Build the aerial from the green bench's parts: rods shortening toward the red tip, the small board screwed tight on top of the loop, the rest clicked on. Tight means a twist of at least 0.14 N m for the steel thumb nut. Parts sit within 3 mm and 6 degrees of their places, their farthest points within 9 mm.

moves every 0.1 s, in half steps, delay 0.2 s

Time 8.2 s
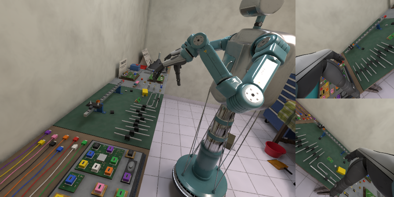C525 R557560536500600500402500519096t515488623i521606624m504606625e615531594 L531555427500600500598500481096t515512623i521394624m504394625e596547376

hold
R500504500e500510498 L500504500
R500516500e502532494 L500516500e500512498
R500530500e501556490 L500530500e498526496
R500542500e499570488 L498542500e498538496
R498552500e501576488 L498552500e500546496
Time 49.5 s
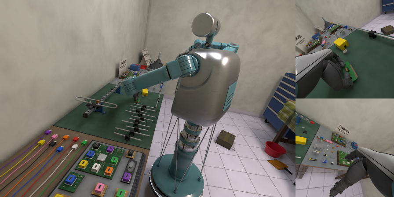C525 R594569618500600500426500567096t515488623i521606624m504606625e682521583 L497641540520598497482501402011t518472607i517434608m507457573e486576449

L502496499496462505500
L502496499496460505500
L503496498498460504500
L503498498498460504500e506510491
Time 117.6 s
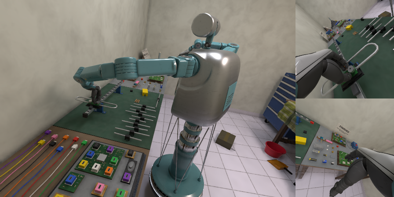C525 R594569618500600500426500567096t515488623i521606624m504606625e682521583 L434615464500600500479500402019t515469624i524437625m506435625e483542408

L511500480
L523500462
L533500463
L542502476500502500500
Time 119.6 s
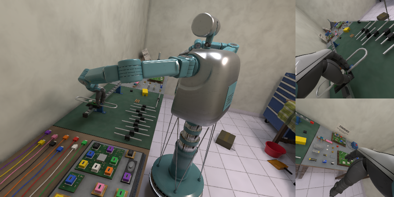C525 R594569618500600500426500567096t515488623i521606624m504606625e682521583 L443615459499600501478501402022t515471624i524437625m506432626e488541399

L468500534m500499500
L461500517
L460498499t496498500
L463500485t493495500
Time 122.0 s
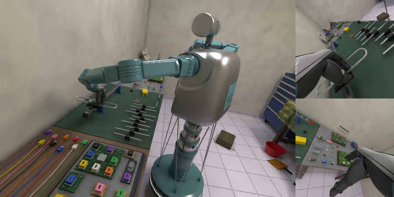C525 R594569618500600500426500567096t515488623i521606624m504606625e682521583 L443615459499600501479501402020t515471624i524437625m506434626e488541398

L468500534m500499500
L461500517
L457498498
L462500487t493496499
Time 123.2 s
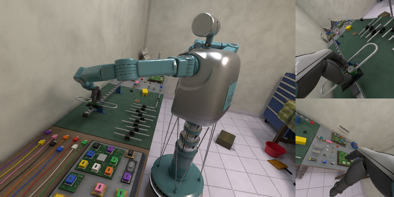C525 R593569618500600500426500567096t515488623i521606624m504606625e682521583 L435615462500600501478501402020t515470624i524436625m506436625e484543406

L540500477i499506499
L543504492i499507499
L537504508m501510498
L511502529i500500501m500510497e491494511
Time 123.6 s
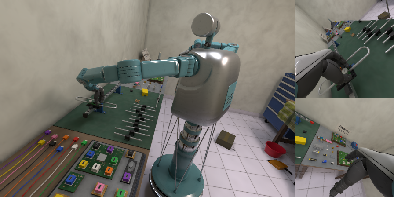C525 R594569618500600500426500567096t515488623i521606624m504606625e682521583 L442614459499600501479501402023t515470624i524436625m506429627e488541398

L485500545i500499500m500503499
L466498536m500499500
L463500516
L459500497
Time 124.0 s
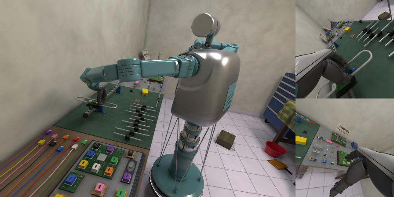C525 R593569618500600500426500567096t515488623i521606624m504606625e682521583 L441615465500600500479500402020t517471624i524436625m507438624e486541401

L463500485
L485502471t492494499
L513500459t496497499
L532498465t499499500
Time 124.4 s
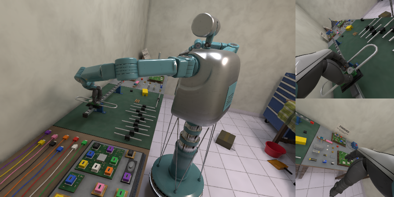C525 R593570618500600500426500567096t515488623i521606624m504606625e682521583 L435615462500600501479501402021t515471624i524435625m507436625e484542406

L540502477t501500500i500506499
L543504492i499508499
L537504508i500503500m500509498
L511502529i499500500m500509498
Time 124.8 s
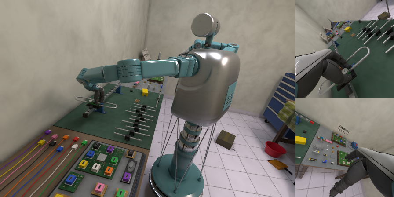C525 R594569618500600500426500567096t515488623i521606624m504606625e682521583 L442615459499600501479501402022t515470624i524436625m507430627e488541398

L485500542i500499500m500503499
L468500534m500499500
L461500517
L457498498
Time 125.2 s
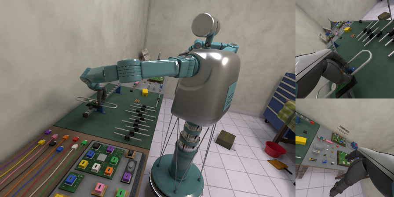C525 R593569618500600500426500567096t515488623i521606624m504606625e682521583 L441615464500600501479500402019t516471624i524436625m507438625e487541401

L463500485t493497500e491500518
L488500472t492494499e501496494
L513500459e515492470
L531500464t499499500
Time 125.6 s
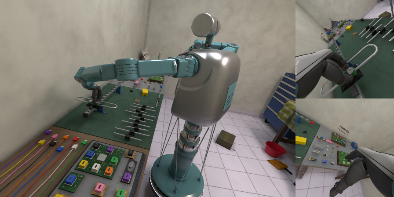C525 R593570618500600500426500567096t515488623i521606624m504606625e682521583 L435615462500600501479501402021t516471625i524436626m507436625e484542406

L540502477
L544504493i499508498m500505499
L537504508i500503499m500510498
L511502529i500501500m500509498
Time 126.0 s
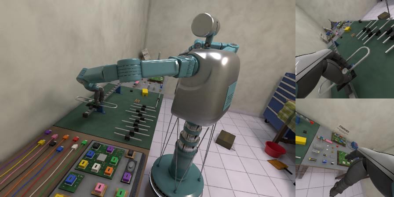C525 R594570618500600500426500567096t515488623i521606624m504606625e683521583 L440614459499600501479501402024t515470625i524435626m506428627e487541400

L485500542i500499500m500502499
L466500536m500499500
L460500516i500499500
L459498497
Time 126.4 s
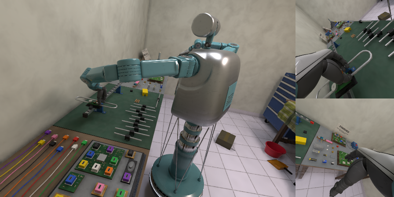C525 R593569618500600500426500567096t515488623i521606624m504606625e682521583 L441615464500600501479500402019t516471625i524437625m506437625e487541401

L463500485t493497499
L486500473t492494498
L513500459
L532498465t499499500
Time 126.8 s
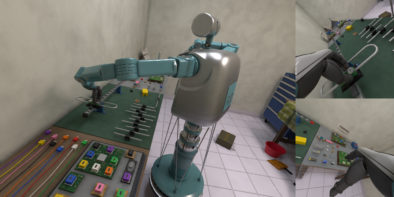C525 R593570618500600500426500567096t515488623i521606624m504606625e682521583 L434615462500600501479501402020t516471624i524435625m506436625e484542406

L540502477t501501500i499506499
L543504492i499508499
L537504508i500503499m501509497
L512502528i501500500m500509497
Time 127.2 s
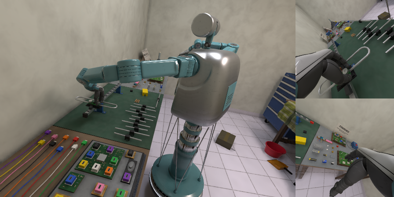C525 R594569618500600500426500567096t515488623i521606624m504606625e682521583 L441615459499600501479501402023t515470624i524436625m506430627e488541398

L485500542i500499500m500503499
L466500536m500499501
L461500517e473496545
L459498497t496498500e485498530
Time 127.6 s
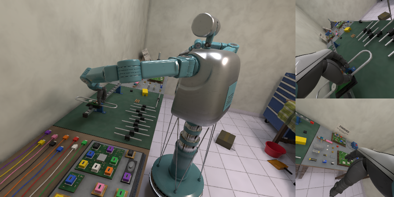C525 R594569618500600500426500567096t515488623i521606624m504606625e682521583 L441615465500600500479500402021t519473624i524436625m506437625e485542403

L462498487t493496500e489504520
L479502490t492493499e492502513
L494500495e498500504
Lt499499500
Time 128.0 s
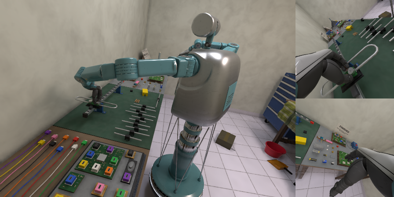C525 R593569618500600500426500567096t515488623i521606624m504606625e682521583 L434615464500600501479501402021t516472625i524436625m507436625e483542407

Lt501501500
Lt501501500
hold
hold
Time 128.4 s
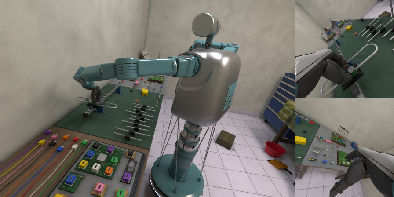C525 R594569618500600500426500567096t515488623i521606624m504606625e682521583 L434615463500600501479501402019t515470624i524436625m507436625e483542407

L500500497
hold
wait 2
L510502483
L520502466497502500500
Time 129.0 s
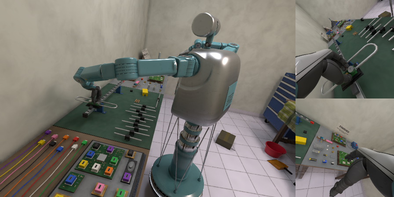C525 R594569618500600500426500567096t515488623i521606624m504606625e682521583 L434615463500600501479501402020t515471624i524436625m507436625e483542407

L533502467
L540504477
L545506491499500498500i499508499
L537504508i500503500m500510497
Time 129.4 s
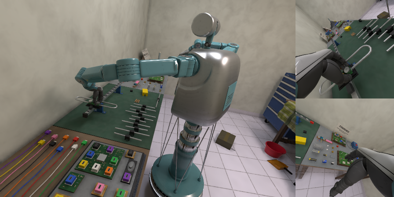C525 R593570618500600500426500567096t515488623i521606624m504606625e683521583 L439615459499600500479500402025t515471624i524434625m506427628e487541401

L512500531i501500500m500509497
L485498545i500499500m500502499
L466500536m500499500
L461500517m500498501
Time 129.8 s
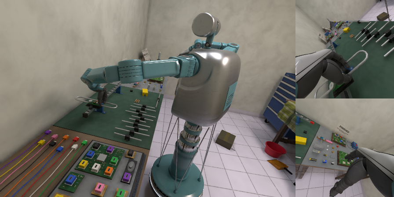C525 R594569617500600500426500567096t515488623i521606624m504606625e682521583 L443615462499600500479500402019t515471624i524437625m506438624e488541399

L460498499
L463500485t493496499
L482500471t492495499
L511500460t494495499
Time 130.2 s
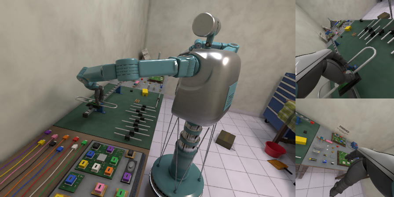C525 R594569617500600500426500567096t515488623i521606624m504606625e682521583 L435615464500600500479500402023t518474625i524436625m506436625e483542407

L531498464t498499500
L540502477
L544504493t501501500i499507498
L542504507i500504499m501509497
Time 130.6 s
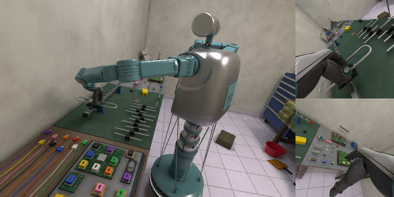C525 R593570618500600500426500567096t515488623i521606624m504606625e683521583 L439614459499600501479500402024t514470624i524434626m505428627e487542400

L512500528i500501500m500509497
L485500542i500499500m500502499e476494536
L466500536m500499500e472496547
L459498519m500498501
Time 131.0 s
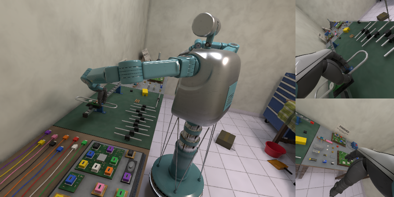C525 R594569617500600500426500567096t515488623i521606624m504606625e682521583 L443615462500600500479500402018t515470624i524437625m506437624e488542399

L459500497
L461500486t493498500
L469498487t488499501
L488500496t490497500
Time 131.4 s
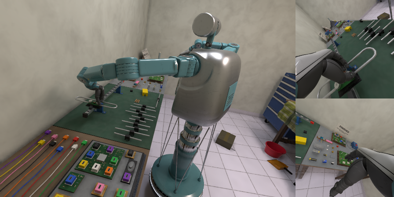C525 R594569618500600500426500567096t515488623i521606624m504606625e682521583 L436615464500600500479500402023t524474625i524436625m506436625e483542407

Lt495499500
Lt499500500
hold
Lt501505500i500494501m500495500
